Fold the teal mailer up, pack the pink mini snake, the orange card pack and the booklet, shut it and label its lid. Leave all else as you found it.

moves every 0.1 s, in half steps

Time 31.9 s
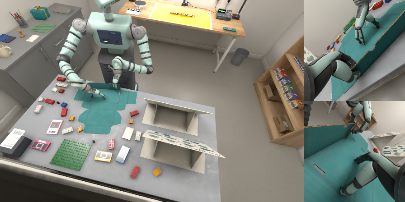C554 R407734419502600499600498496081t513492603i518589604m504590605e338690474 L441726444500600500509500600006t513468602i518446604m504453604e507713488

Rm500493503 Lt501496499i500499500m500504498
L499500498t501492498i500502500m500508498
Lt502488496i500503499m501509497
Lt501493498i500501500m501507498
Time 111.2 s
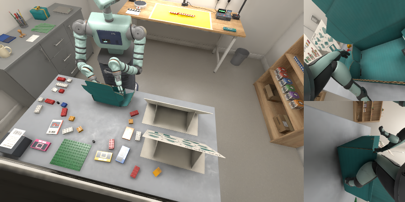C554 R409729425494574433600500491035t513515604i518565604m504559604e350723509 L450716430500600500462501592081t513532588i518390590m504389591e482719492

R476498504503490497500t503518497i499487499m499498500 L494486508504528501500e531492484
R474498505502490499500t503520495i499486498m500497499 L493490506504530501500e529492486
R474498505502490499500 L493492506504530501500e529490486
R476500504503490497500i500485498 L492492508505530503500
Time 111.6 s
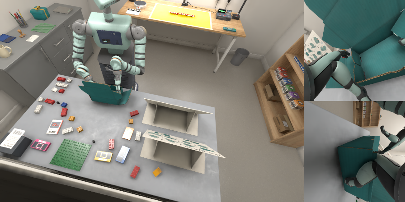C554 R403730426500575434600499499035t513515604i517565604m504560604e343721509 L448714431500600503484497599081t513532588i518390590m504389591e488717489

R480502503503492497500t504523494i500483497m500496499 L492496508505530503500
R486504504502494499500t504525493i500482497m500495499 L494500508504528501500
R494506502 L497506505502518501500
R499504502t503522495i500485498m499496499e507504504 L499512502501508502500
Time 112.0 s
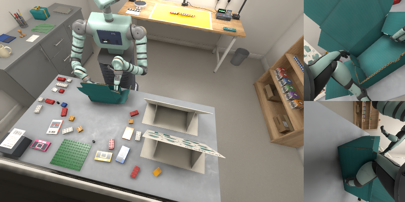C554 R401731426503576436600498503034t514515604i517564604m504559604e340719509 L447716432500600505501495600081t513532588i518390590m504389591e495716487

R501500502 L501510502
R501498502
hold
Rt503520495i499487498m500497499 L501496502500500500500
Rt504519496i499487499 L501498502
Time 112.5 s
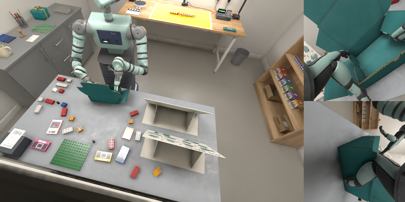C554 R401731426503577436600498502035t513515604i517565604m504560604e341720510 L447717432500600505502495600081t513532588i518390590m504389591e497715488

Rt504518496 L499506502498502501500
Rt504519496 L499516502496504501500
Rt504521495i500484498 L501514502
R501498502499500498500t504522495i500483497m500496499 L501510502498502501500
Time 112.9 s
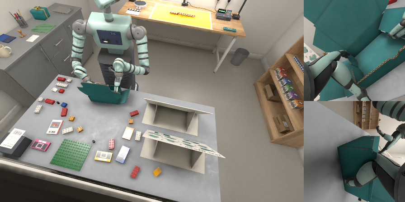C554 R401731426503577436600499502035t513515604i517566604m504560604e340720510 L447720432500600504504496600081t513532588i518390590m504389591e500715488

Rt504524494i500482497 L499508502496498499500
L496508501496494499500
Rt504524494i500484498 L490506501498486501500
Rt504523494i500485498 L483504498496476501500
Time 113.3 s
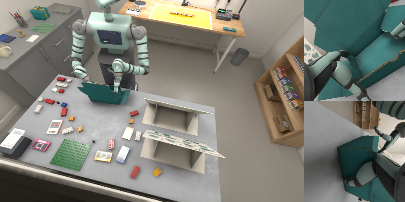C554 R401731426502577436600499502035t513514604i517565604m504560604e341720509 L445722432500600500496500600081t513532588i518390590m504388590e499716489

L481504497496470499500m500501501e455510501
L481502497498470499500e451508501
L482500494500470500500
L482500494500470500500
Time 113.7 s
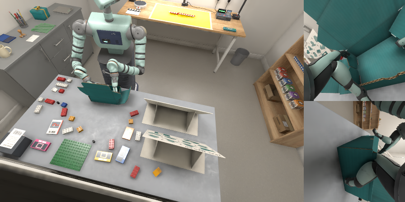C554 R401731426502577436600499502035t513515604i517565604m504560604e341720509 L442722431500600497476503597081t513532588i518390590m504388590e488718490

L482500494502470499500m499502502
Rt504522495 L484500494502472501500
L489500497502482501500
Lm499503502
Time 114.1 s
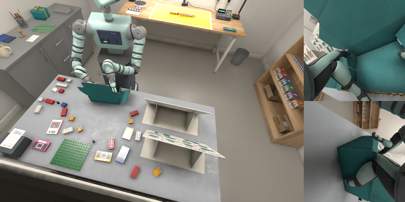C554 R401731426502577436600499502035t513515604i517565604m504560604e341720509 L438722429501600498457502590081t513532588i518390590m503387590e477719492

hold
Lm500504502
Rt504516497i499489499m500497499
R501498502498500499500t501505500i500496500m500499500 Lm500505503
R502496501498502499500t500499500i500501500m500501500
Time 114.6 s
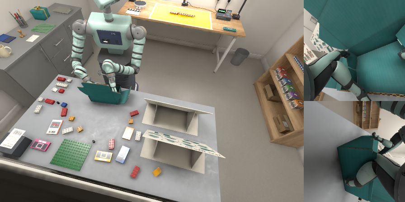C554 R401731426502577436600499501037t513514604i517566604m504560604e341720509 L438722429501600498457503590081t513532588i518390590m503388590e476719492

R502496501498504499500t500499500m500501500
R502496501496504499500t500499500i500501500m500501500
R502496501496504501500t500498500m500502500 Lm500505503
R504496501498506501500t500494500i500503500m500506500
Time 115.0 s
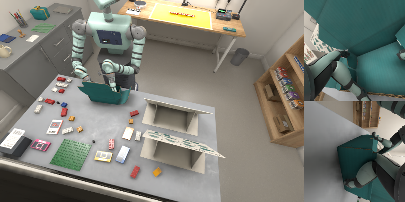C554 R401731426501576435600498499044t512511604i518570604m504564605e341720510 L438722429501600498457503590081t513532588i518390590m503388590e476719492

R504496501498506501500t500489500i500510501m499514500 L502500501m500506503
R502496501497506503500t501483500i500515501m499521500
Rt501482498i500520497m499522499 Lm500506504
R504496501498504501500t501480495i500515496m500515500
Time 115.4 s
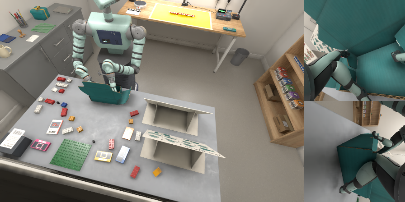C554 R401731426498575434600499496081t513491603i518589604m503586605e342721511 L438722429501600498457503590081t513532588i518390590m504389590e476719492

R506496500496508501500t501485494m500506500
R506494500497508503500i500499501 Lm499506503
R504492501501508502500t501497497i500496502
R506488500502506501500t500502500i500495502
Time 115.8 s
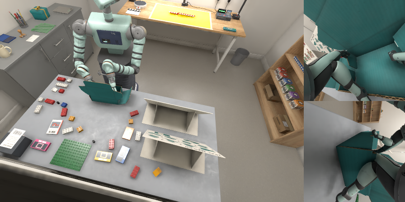C554 R401730426494575434600499491081t514479598i518591603m504590605e345722512 L438722429501600498457503590081t513532588i518390590m503389591e476719492

R506482498506504500500t497506502 Lt500500501
R506478498510502499500t499508504
R504470501518500497500t498509504
R503464503524500496500t502509504 Lm501505503
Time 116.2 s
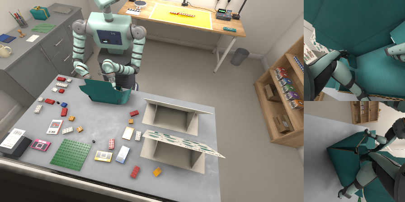C554 R402725426495581442599499490081t512488602i518589604m504590605e345720507 L438722429501600498457502590081t512532589i518390590m502391591e476719492

R501462502527500493500t504508503 Lm501504503
R499462498527500493500t503505502e496474452 Lt500499500
R499462496527500493500t501504501e496470452 Lm501503503
R498462494527500493500e491466451 Lt500499499m501503502
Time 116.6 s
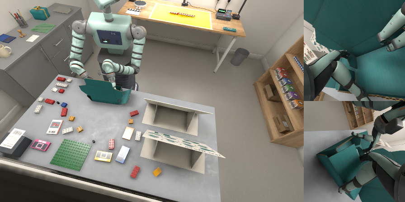C554 R402718426500592460599495489081t515494604i518589604m504590605e343714497 L438722429501600497457503590081t512531589i518390590m503391592e476719492

R496462493527498493500t499502500e490462453
R498466494525498493500 Lm501502502
R499478498515500496500t498497499 Lt501500500
Rt498495499 Lt502500500m501502501
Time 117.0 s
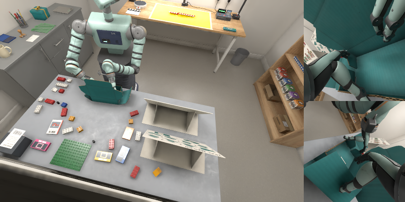C554 R401712426504596474599493489081t514494604i518589604m504590605e341707488 L438722429501600497457503590081t512531588i518390590m503390591e476718492

Rt498495499
Lt502500500m501502501
hold
hold
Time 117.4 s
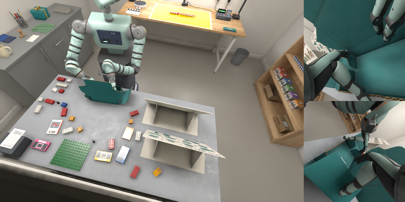C554 R401712426504596474599493489081t512490603i518589604m504590605e341707488 L438722429501600497457503590081t514531588i518390590m504389591e476718492

R502498499 Lt502500501
hold
hold
Lt500500501
Lt499500500
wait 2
Lm500503503
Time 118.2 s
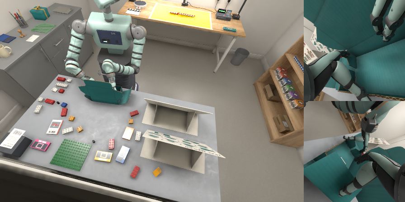C554 R401712425504596474599493489081t512490603i518589604m504590605e341707488 L438722429501600497457503590081t513531589i518390590m504389590e476718492

hold
Lt499501500
R501494502t500508501i500493501m500496500 Lm501504503
R495474503504500499500t500513501i500487501m500491500 L504502501
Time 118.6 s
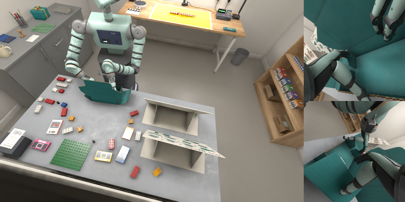C554 R401711426504596474599493489080t512494604i518585605m504588605e341707488 L438722429501600497457503590081t512532589i518390590m504388591e476718492

R486458504509500494500t500516501i500484501m500487500 L506502500t498500500m501505503
R464466503507500480500t500507500i500488500m500487500 L506502500t499500500
R441484503505500465500t500506500i500494500m500489500e475520540 L506502500502502501500m500505502
R431506504501500458500t500504500m500495500e486538555 L505502503t500500499
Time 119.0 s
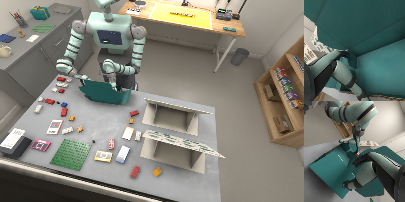C554 R392706426523595479596474489054t512506604i518571605m504573605e335706491 L439722429501600497458503591081t512532589i518390590m504390591e477719492

R433524503499500457500t500505500i500498500m500500501e495542561 L505502503
R445536504498500459500t500502500i500499500m500499500 Lt499499499
R462544504495500464500
R483544505495500474500 Lt500499500
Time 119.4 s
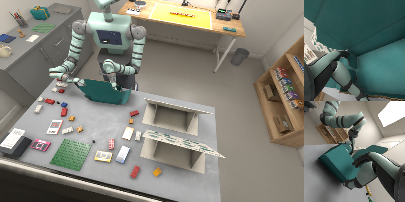C554 R381715427550583476584447490050t512509604i518570605m504571605e336715503 L440722430501600497458503591081t511531588i518390590m504390591e478719492

R502536501497500482500m500499500 Lt501500500m499503502
R522518498499500490500 Lt502500500
R538502496 Lt503500501m499502502
R547492496500500500500
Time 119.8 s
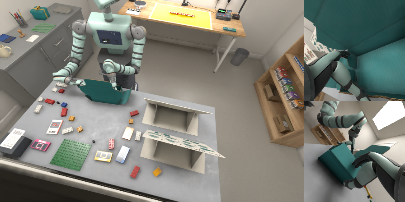C554 R387718426556580476580441490049t512508604i518570605m504571605e341718505 L440722430501600498458503591081t513531588i518390590m503390591e478719492

R547488496
R547490496e530506488
R547496496501500504500e530504488 Lm501503502
R543500497502500514500e519498485
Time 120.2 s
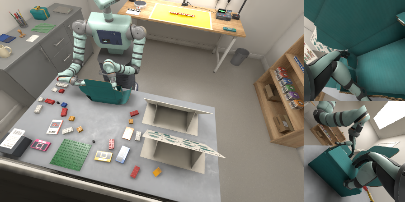C554 R397717425553581476582443490050t512508604i518570605m504571605e347719503 L440722430501600498458503591081t513531589i518390590m503389591e478719492

R539500498502500524500 Lt501500500
R532502498503500534500 L502502501t500501500
R522504498504500540500 Lt500501500
R510502499503500526500 Lt499500500
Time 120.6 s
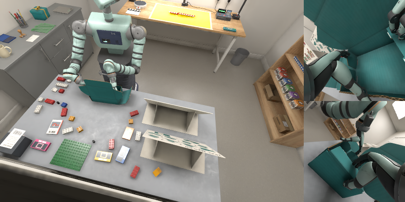C554 R402719424531593479593466489050t512508604i518570605m504571605e347716497 L440722430501600497458503591081t513532589i518390590m503389591e478719492

R504498501500500508500
hold
hold
Rt501501500
R500500500499500502500i500497500m500497500
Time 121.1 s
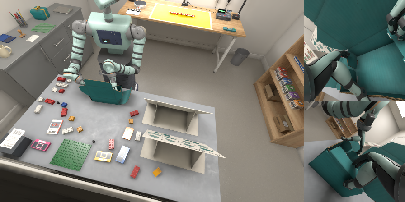C554 R402719424530593479594467489050t512508604i518570605m504571605e346715496 L440722430501600497458503591081t513531589i518390590m503389591e478719492

R502510501493504512500i500494500m500495500
R502518501485506522500t500501500
R503520503480506526500i500500501m500495500e515514517
R503518505477506525500i500502500m500495500e518518522
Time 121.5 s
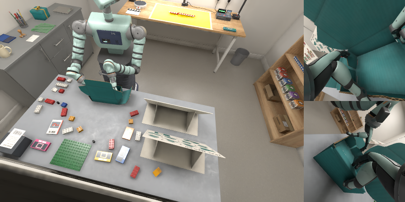C554 R402722424518594471597477488046t513508604i518566605m504566605e348717498 L440722430501600497458503591081t513531589i518390590m504389591e478719492

R502516506476504521500m500495500
R499518504476504519500t500507500i500496500m500498500
R497518503477502516500t500508500i500494500 Lm500504502
R495514503477502516500t500508500i500494500m500498499 Lt501499500
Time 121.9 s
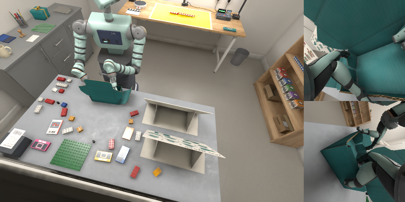C554 R401726425502588452599491488040t513513604i518567605m503564605e350721505 L440722430501600497458503591081t513531589i518390590m504389591e478719492

R495510503477502516500t500506499i500494499m500497499
R495508505479500514500t500505499i500494499m500496499
R495508505482500509500i500494500m500496500
R495506503483500506500t500503500i500495500e507510527
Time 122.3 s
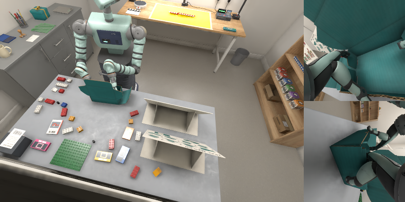C554 R400728425494578438599499488030t513519603i517564605m503560604e350723511 L440722430501600497458503591081t514531588i518390590m504389591e478719492

R493506504487500505500i500495499m500498500
R493504504490500503500t500504500i500493499m500497500 Lt501500500
R494502502t500505499i500492499m500496499
R496502501t500506499
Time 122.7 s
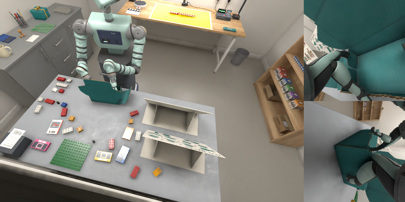C554 R399729425492573432599500489024t513523603i517561605m503558605e351725515 L440722430501600497458503591081t514531588i518390590m505390591e478719492

Rt500506499i500491499m500495499
Rt501506499i500490498m500495499 Lt500500501m498503502
Rt501507498i500490498m500495499
Rt501508498i500490498m500495499 Lt499500501
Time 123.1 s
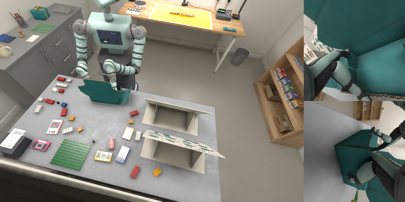C554 R399729425492573432599500489021t513525603i517560605m503556605e351725515 L440722430501600497458503591081t514531589i518390590m504390591e478719492

Rt501509498i500489498 Lt498500501
R498500501500502500500t501510497m500495498 Lt498500500m498502501
Rt501511497i500488497m501494498
R498500501t502513496i500486496m501492498 Lt497500500
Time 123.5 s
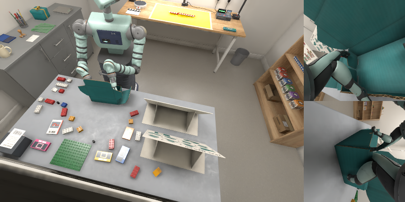C554 R399729425492573432599500488019t513526603i517558605m503556605e351725515 L440722430501600497458503591081t513531589i518390590m504390590e478719492

Rt502514496i500486496 Lt498500500m498502502
Rt502515495i500486496m500492498 Lt498499500
Rt503516494i500486496 Lm497502502
R498502501t503518494i499485496m500491497
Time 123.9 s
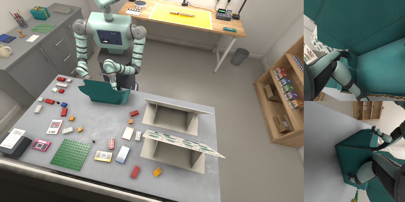C554 R399729425492573432599500488016t513527603i518556605m504554605e351725515 L440722430501600497458503591081t510531589i518390590m504390591e478719492

R498510501501500502500t503519493i499484495 Lt502500500
R500516500501500504500t503516495i499486496 Lm498502502
R499518498502500506500t504513496i500489497m500494498
R499520496502498506500t503512496i500491497
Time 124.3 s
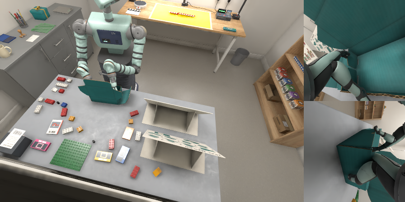C554 R399730425489573433599503487011t511527603i517552604m504551604e351725515 L440722430501600497458503591081t512531589i518390590m503389591e478719492

R499522496501498504500t503511497i500493498m500497499
R498524494499498502500t503510497i500495498 Lm499503502
R498524494
R498524494t503509497i500498499
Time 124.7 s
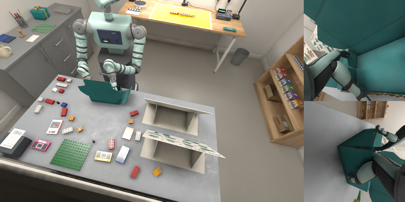C554 R399731425487574435599506487008t510527603i517547603m504548603e352724513 L440722430501600497458503591081t512531589i518390590m503389591e478719492

Ri500499500
Rt503509498m500501500
Lm500503502
hold
Lm501503502
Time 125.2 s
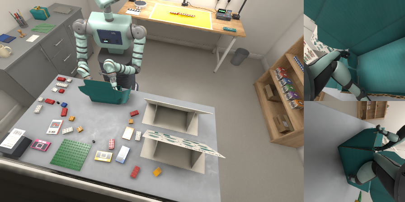C554 R399732425487575435599506487009t510526603i517547603m504549603e352724513 L440722430501600497458503591081t512531589i518390590m502389591e478719492

hold
R497512495t504515495i500496498m500498499
R496496499492498492500t506526489i500489495m500494498 Lm502503502
R496486501491498488500t506528487i499487494m500493497
R498486501t505529486i499486494m500492497 Lt501500500
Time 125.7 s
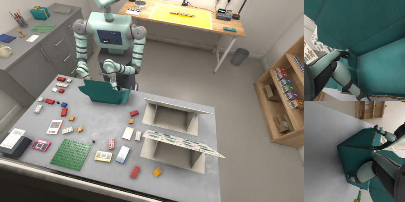C554 R398731425489575435599503487004t513529603i517546602m503546603e351724514 L440722430501600497458503591081t512531589i518390590m502390591e478719492

Rm501492497
Rt503528486 Lm502501502
Rt502526488i501489495m501494498
Rt501522491i502493497m500496499
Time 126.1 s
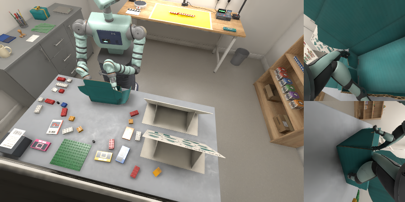C554 R398730425490574433599502487004t513528604i515544603m504545603e350724514 L440722430501600497458503591081t513531589i518390590m504389591e478719492

Rt502525489i501491496m499495498 Lt500501500m501502501
Rt502528486i501489495m500494497
Rt503531484i500487494m500493496
Rt502531484i500487493 Lt499500500
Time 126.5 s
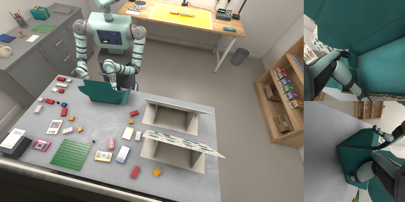C554 R398730425490574433599501487004t513528604i517544603m504545604e350724514 L440722429501600497458503591081t513532589i518390590m504390591e478719492

hold
R503500503t501527487i501489495m500494497 Lt499500499
R503506503t500520492i503494498m500497498 Lt499500499
R502510501497498503500t499515494i503497499m500498499 Lt501500499
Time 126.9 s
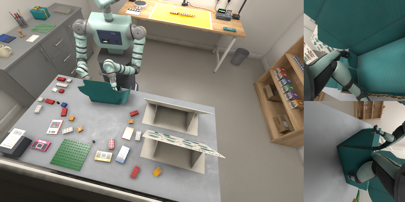C554 R398730425490574433599502487004t512528604i517544603m504545603e350724515 L440722430501600497458503591081t511531589i518390590m504389591e478719492

R502512501t499516494 Lt501500500
R502516499499498502500t499517494
R501518498499496504500t503517494i499495498e505504505 Lm500502501
R501520498497496505500i499496498e506506509
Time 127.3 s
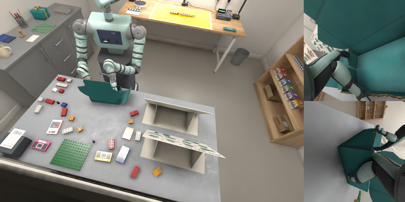C554 R398731425488575435599505487005t510527604i517544603m503545603e351724514 L440722430501600497458503591081t512531589i518390590m505389590e478719492

R501520496t504516494e501504510
R501520496t504516495e497504511
R501520496 Lm499503502
Rt504516495i500497499
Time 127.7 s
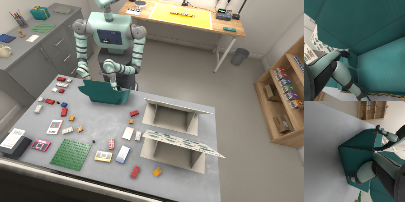C554 R398732425488575435599505488005t510527604i517544603m504545603e352724513 L440722430501600498458503591081t512531589i518390590m504388590e478719492

Rm500499500
Rt504516495
hold
Lm499504503
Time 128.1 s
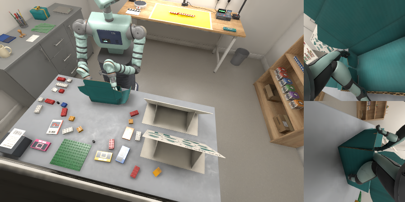C554 R398732425488575435599506488005t510527604i517544603m503545604e352724513 L440722430501600498458503591081t512531589i518390590m504389590e478719492

R498518494t504515495 L501490498t500496504i500504503m499506505
R498512492492496502500i500498499 L502468499504502501500t500490509i500510508m500511509e477496498
R496506491493496504500t504514496 L504452501504512501500t500489509i500511509m500512509e481492491
Rt503513496 L516452500500530500500t500491506i500511508m500512508e520492482
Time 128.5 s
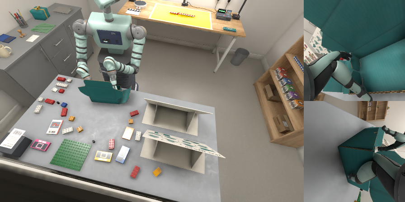C554 R398731424488574434599507489005t511529603i517546603m503546604e351724512 L441715430500600499465501594081t512522597i518400598m503400600e475718491

R497508497494498502500t503511497 L527460499498544499500t500494503i500513508m500513507e569488472
L532470498498552499500t500496502i500514506m500513504
L532478498498554499500t500495503i500514505m500512503
R498508499 L532480498496554499500t500494503i500512502m500510501
